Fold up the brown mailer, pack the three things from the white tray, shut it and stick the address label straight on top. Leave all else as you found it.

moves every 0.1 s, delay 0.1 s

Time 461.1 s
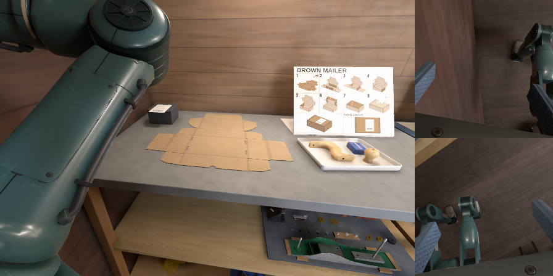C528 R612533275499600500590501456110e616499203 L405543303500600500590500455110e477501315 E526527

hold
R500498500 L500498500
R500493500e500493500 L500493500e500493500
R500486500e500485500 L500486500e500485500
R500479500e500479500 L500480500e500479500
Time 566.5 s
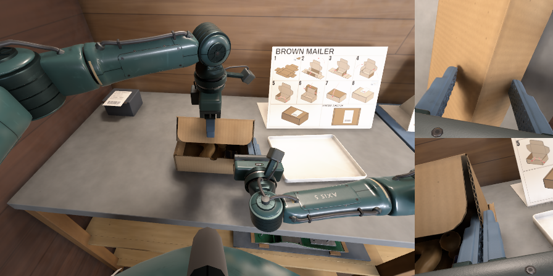C543 R533593346506507600600498494002e602570291 L503584348502599514494514401062e433532311 E500543

L504495492471500502517
L507492492468500501500
L508491493471501501500
R500501499499499500518 L508492495476501501500
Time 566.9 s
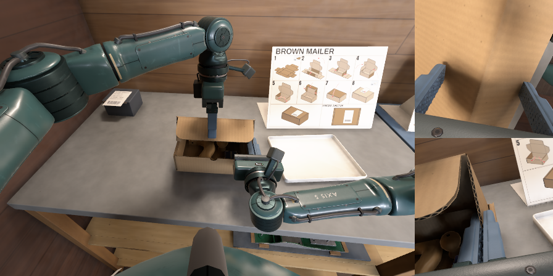C543 R533593346506508600600498494002e602570291 L504582345499598483494483402088e443533312 E500543

L506495497485500500500
R500500500
hold
R500499498
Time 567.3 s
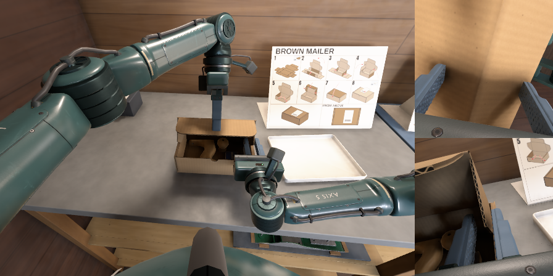C543 R532593345505509599600498495020e602570291 L507579344498592461494461408088e456535311 E500543

R500499487
R500498475498499499500
R506499473485494493500e518485492
R515500478471488487540
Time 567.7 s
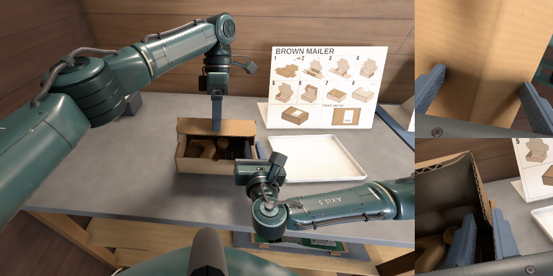C543 R532592340504510599600498496020e603571290 L507579344498592461494461408088e456535311 E500543

R521500488465485484540e542457476
R522500496467483484540e537458472
R520499503469482485540
R517499509471481486540
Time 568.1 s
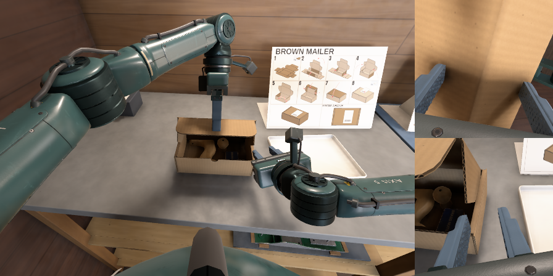C543 R540593335493551586596481520039e618556281 L507579344498592461494461408088e456535311 E500543

R515500513471479487540
R510501517471473487500
R504502521472468489500
R495504522476463493500
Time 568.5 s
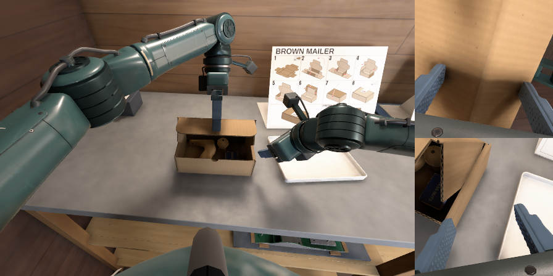C543 R546593340484583554580479557075e622542278 L507579344498592461494461408088e456535311 E500543

R488506522481459498500
R483508521489456505500
R479509521496455512500
R481513515500468512500
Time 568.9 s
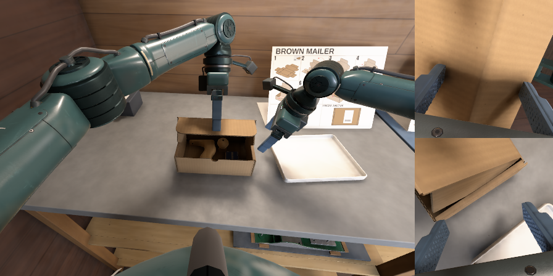C543 R542594349467593515535497594088e613541289 L507579344498592461494461408088e456534311 E500543

R486516508501485506500
R492519502
R496520500 L500500499
R498516499e499504500
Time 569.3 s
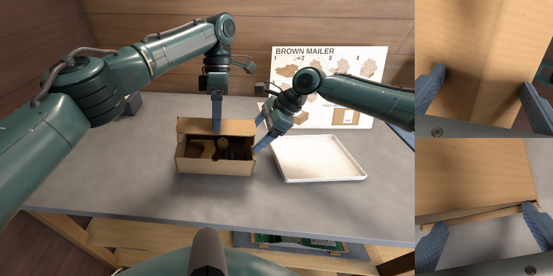C543 R536600353455589503506500600088e607547294 L507579344498592461494461408088e456534311 E500543

Re499501501
hold
hold
L505505500510499500497e482493502
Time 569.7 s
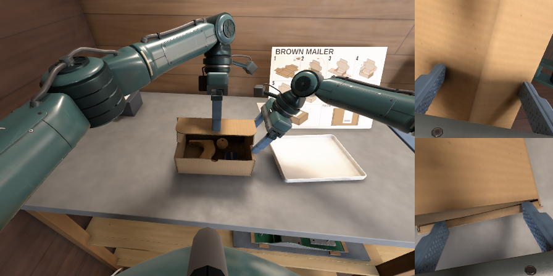C543 R536601354453588502506501600088e607547295 L507579344498592462494462408088e456534312 E500543

L511508498520498500497e471491503
L514509496525498499492
L510510500527499499500
L505511504528500499489
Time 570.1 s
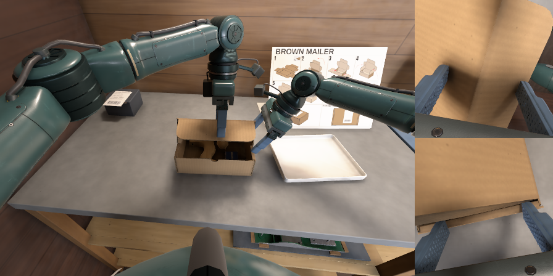C543 R536601354453589502506501600087e607547295 L510581343499599484496484401078e447532312 E500543

L502511507527499499500
L501511507527499498487
L501511507526500499500
L501511506525500499490
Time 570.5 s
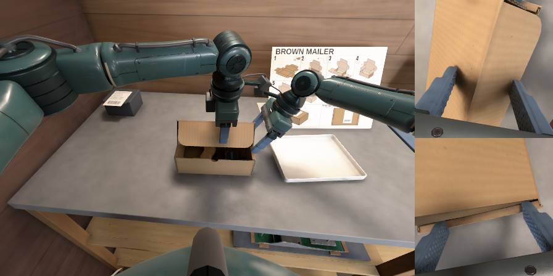C543 R536601354453588502506501600087e607547295 L511585344501597523496523403059e438530312 E500543

L500512504523500500500e496495499
L500515500519500500492
L500520498516499500500
L500523495512499500500
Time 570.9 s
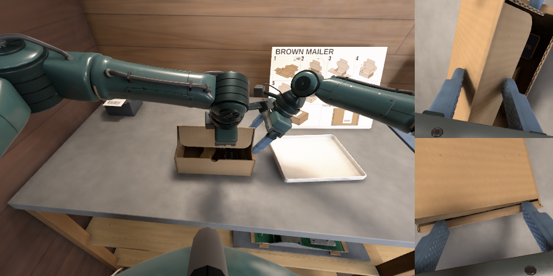C543 R536601354454589502506501600088e607547295 L511590345503585553496553416043e436528312 E500543

R498513500 L500518496496500500500
L499510496476500501509
L499504495465500501500
L500504494463500501529
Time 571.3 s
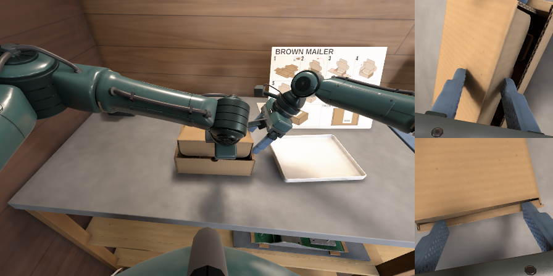C543 R536601354454589502506501600088e607547295 L511595342502586550496550414047e436531312 E500543

L500504490466501500500
L499503487471501500500
L499502490481501500500
hold
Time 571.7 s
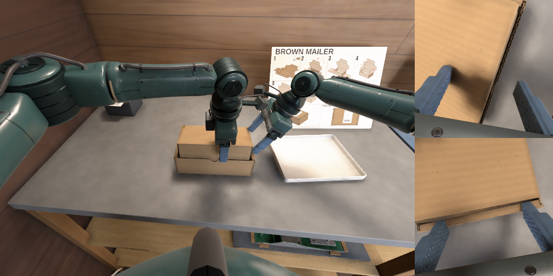C543 R536601354454589502506501600088e607547295 L511595338501600508496508400076e438535313 E500543

L500502498497500500500
hold
hold
L499509498
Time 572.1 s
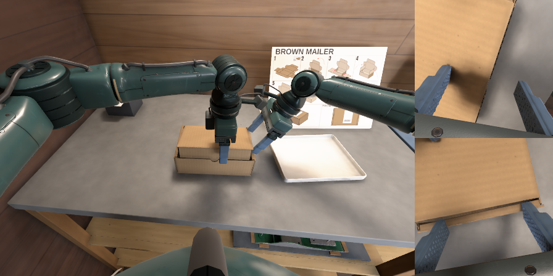C543 R536601354454589502505501600088e607547294 L511596336501600502496502400076e439536313 E500543

L499517496e499505500
L499521496
L499518498
L499512499
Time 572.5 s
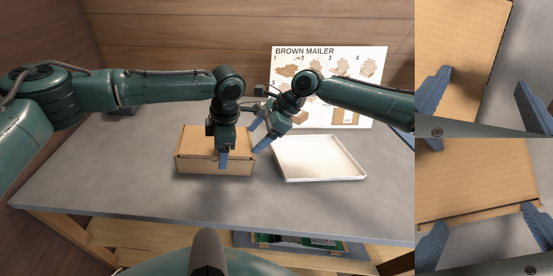C543 R536601354454589502505501600088e607547294 L511601335501600501496501400076e438538313 E500543

hold
hold
L496480503
L491461507499500501460
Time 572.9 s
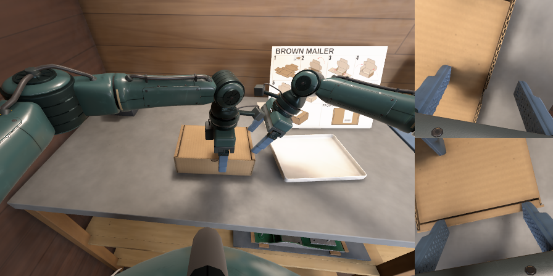C543 R536601354454589502505501600088e607547294 L511602335501600501496501400076e438539313 E500543

L478461520504500500460
L465478532508499501460e475484496
L456492540511498501463e470490495
L455499542512497501500e470495494
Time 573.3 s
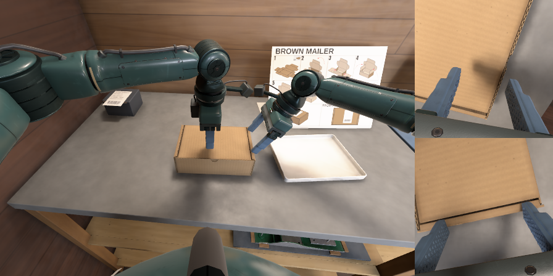C543 R536601354454589502505501600088e607547294 L500589344500600508496508400050e432532312 E500543

L455503542512497501500e470501493
L455503542512498501500e472500492
L454503542512498501500
L454503542512498501500
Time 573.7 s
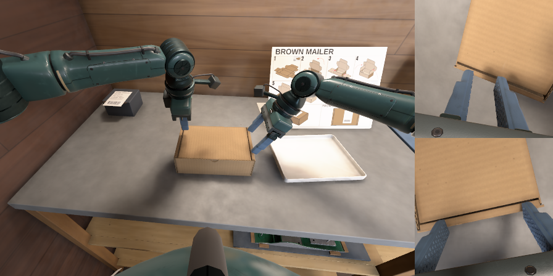C543 R536601354454589502505501600088e607547294 L482590361498597525499525403026e420532309 E500543

L454503542512497501500
L454503542513497501500
L453503540513497501500
L453503538512498501500e482503491
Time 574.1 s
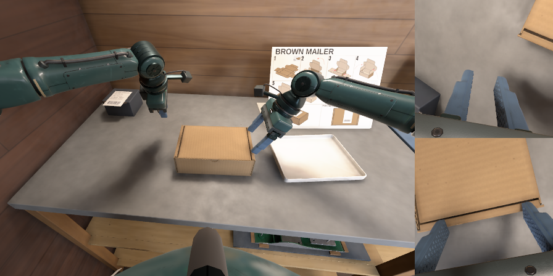C543 R536601354454589502505501600088e607547294 L463591378496591542502542409026e410534305 E500543

L450501535512498501500
L448499530513498502500
L444500523512497502500
L443498518512497501500
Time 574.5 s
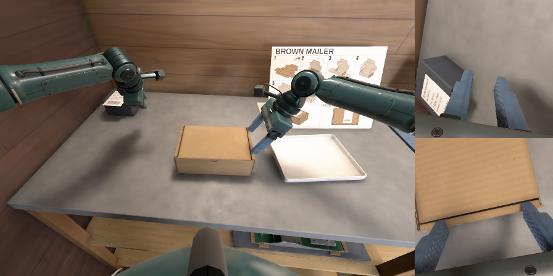C543 R536601354454589502505501600088e607547294 L443591391493582557504557418026e402536301 E500543

L442497513512498501500
L441497510511498501500e474503479
L441498508507499500500e478500480
L445499506
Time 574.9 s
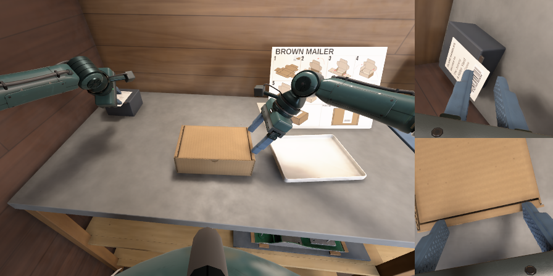C543 R536601354454589502505501600088e607547294 L419590396490572569506569428026e391538293 E500543

L465501504
hold
L500501502
hold
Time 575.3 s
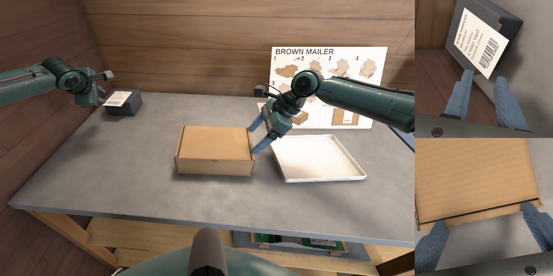C543 R536601354454589502505501600088e607547294 L407589397491571570506570429026e387539289 E500543

L500503502501500501500
L499511503509501502500
L498520505518502503500
L499523505523502503500
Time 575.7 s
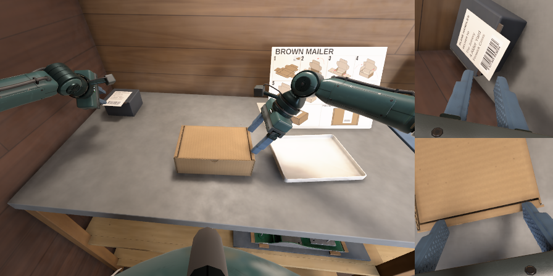C543 R536601354454589502506501600088e607547294 L407591398490565575504576435026e386540288 E500543

L502519505524502503500e494539488
L502516505523502503500e498548487
L499515506522501503500e504552488
L499515507522501502500e511555488
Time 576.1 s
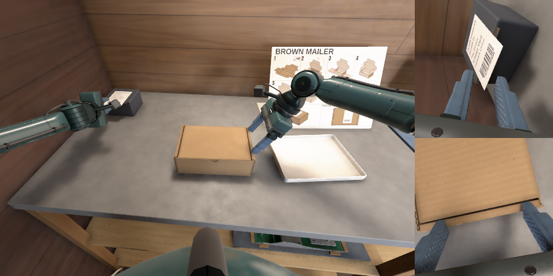C543 R536601354454589502505501600088e607547294 L408599399492537592500593463026e383555283 E500543

L498513508517500502500e515548491
L497511511e516531500
L497505516e514513508
L498502518501500500500e513504512
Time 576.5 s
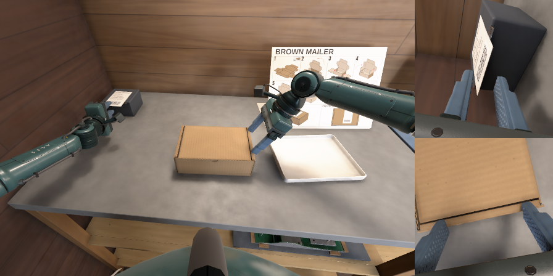C543 R536602354454589502506501600088e607547294 L408603403492519598498598481026e388573280 E500543

L499501514501500500474
hold
hold
L499501502
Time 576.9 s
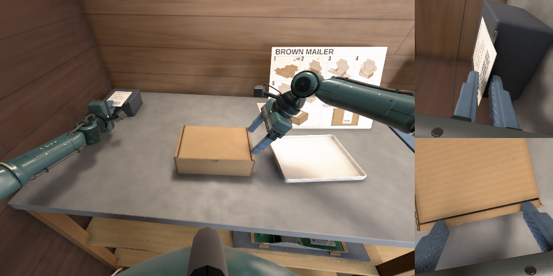C543 R536602354454589502506501600088e607547294 L407603407492518598498598482009e392574284 E500543

hold
hold
hold
hold
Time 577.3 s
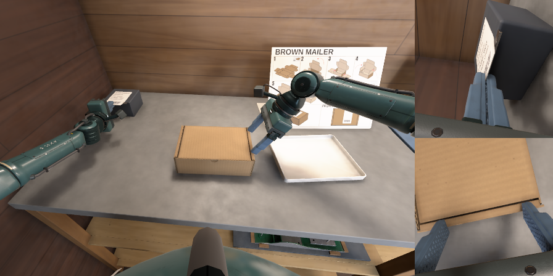C543 R536602354454589502506501600088e607547295 L407602407492517598497598483000e392574284 E500543

hold
hold
L500503502
L500499502
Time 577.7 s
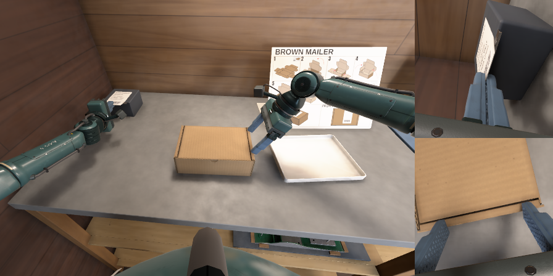C543 R536602354454589502506501600088e607547295 L407602407492517598497599483000e392574284 E500543

L500493503
L500485505
L500481507
L501478508
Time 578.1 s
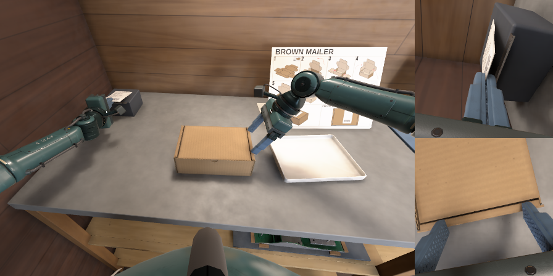C543 R536602354454589502506501600088e607547294 L407598408492518598498598482000e391571284 E500543

L501474505
L500469499
L511475492
L534489488
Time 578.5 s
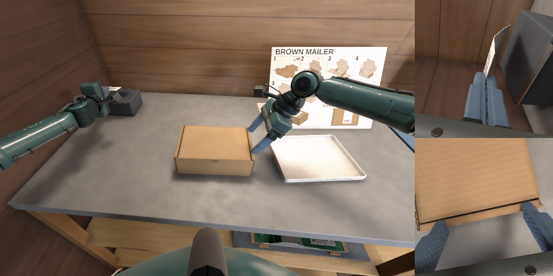C543 R536602354454589502506501600088e607547294 L408586409492518598498598482000e389565285 E500543

L552500486e505503505
L557504485499499500500e511506509
L556503484e514508511
L556504482500498499500e517511511
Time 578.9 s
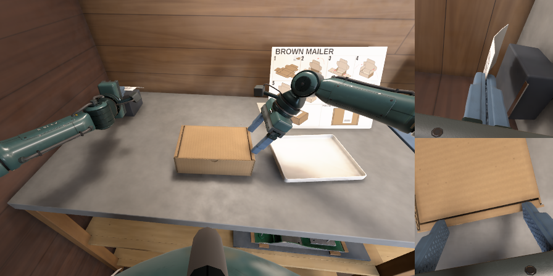C543 R536602354454589502506501600088e607547294 L428584402491518598498598481000e389564286 E500543

L555504479
L553503476500499500500
R498505500501501497500 L550503472500499500500
R499491500502501494500 L548502469500498500500
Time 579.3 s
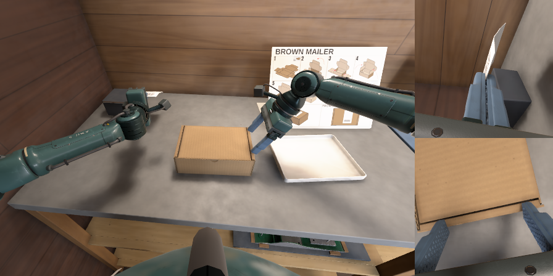C543 R536601354454589502506501600088e607547294 L450585391489518598499598482000e397569290 E500543

R497477503504501492460 L547502466e522512509
R494467507505501492460 L546500463500498501500e524511510
R489470511504501492460 L546499462e528512510
R483476516503502492460 L546501463500499500500e532514509
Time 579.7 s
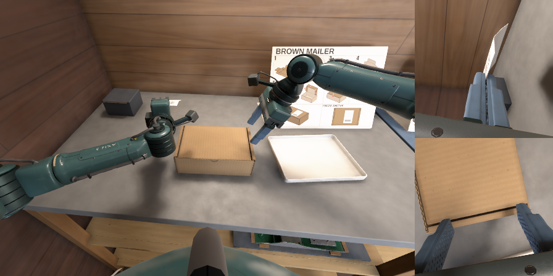C543 R534592355463593506506496600071e605542296 L470585376487518598498598482000e405574294 E500543

R478481519503501492460 L546501463500499500500e536515508
R475484520503501492460 L546502462500498500500e540514508
R474490518503501492460 L546502463
R471496515503501492461 L547503463500498500500
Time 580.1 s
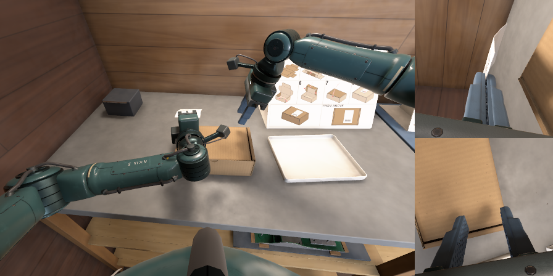C543 R525584363474596510507491599035e593535303 L488585360485517597499598482000e420580297 E500543

R468503510503501492500 L547508465
R467509506503501492500 L548513467
R475510503502500494500 L537513476
R488506501501500497500 L519507488e519509494
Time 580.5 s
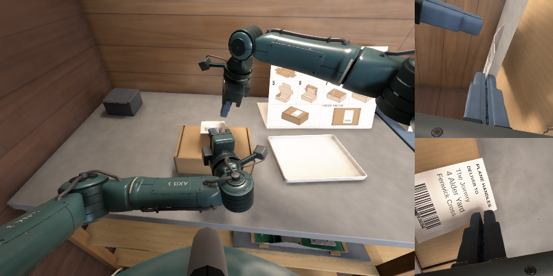C543 R512586367486598514507487599000e578533309 L508588346484517597499598482000e439586297 E500543

hold
hold
R500500500
L500500500
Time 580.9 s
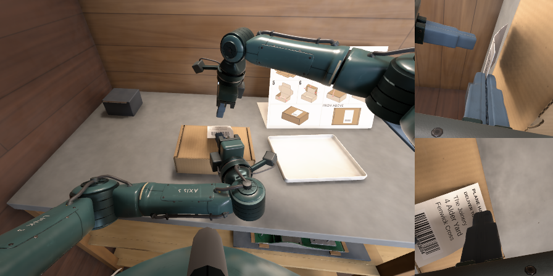C543 R510587367487598515507486599000e574533310 L510589344484517597499598482000e444588296 E500543

L500500500500501500500
R499500499 L500500502500504500500
R499501499500501500500 L499502503500506499500
R499503500 L498508502500505499500
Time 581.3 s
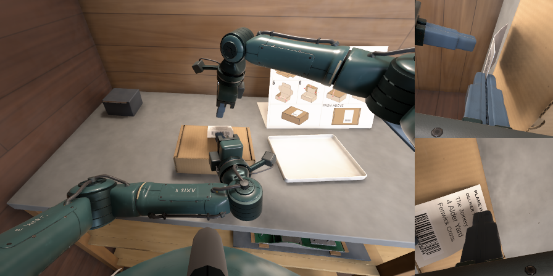C543 R510587367487598515507486599000e574533310 L510589345487517598499598482000e443588296 E500543

R499506500 L499514500
R500509500e500501500 L500517498
R500511500 L500517495
R500515500 L500515495
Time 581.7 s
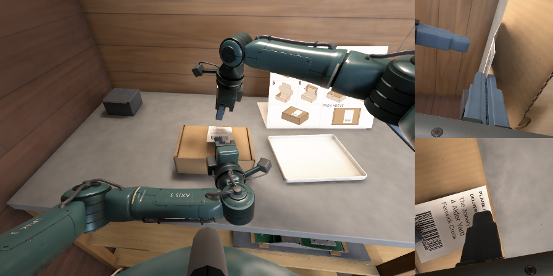C543 R510589367487598515508486599000e574534310 L510594344490518598499598482000e440590294 E500543

R500520500 L500512496
R500521500 L500507498
R500519500
R500516500 L500500500
